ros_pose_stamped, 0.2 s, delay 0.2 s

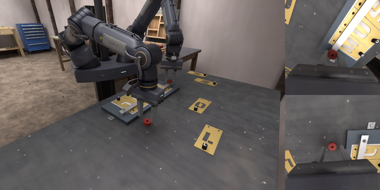R 662 -42 42, 0 0 -100, -92 -40 0, 48. L 452 232 52, 0 0 -100, -65 -76 0, 29. Base. Camera 1036 -267 372, -77 42 -48, 48 88 0
right_pose: {position: {x: 0.6623, y: -0.0421, z: 0.0423}, orientation: {x: -0.836, y: 0.549, z: 0.000, w: 0.000}}
right_gripper: {position: 0.0481}
left_pose: {position: {x: 0.4519, y: 0.2318, z: 0.0521}, orientation: {x: -0.938, y: 0.345, z: 0.003, w: 0.001}}
left_gripper: {position: 0.0287}
base: {forward: 0.0000, left: 0.0000, turn_left: 0.000}

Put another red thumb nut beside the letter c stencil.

right_pose: {position: {x: 0.6612, y: -0.0407, z: 0.0353}, orientation: {x: -0.836, y: 0.549, z: -0.001, w: 0.001}}
left_pose: {position: {x: 0.4516, y: 0.2324, z: 0.0513}, orientation: {x: -0.938, y: 0.345, z: 0.003, w: 0.001}}
left_gripper: {position: 0.0009}
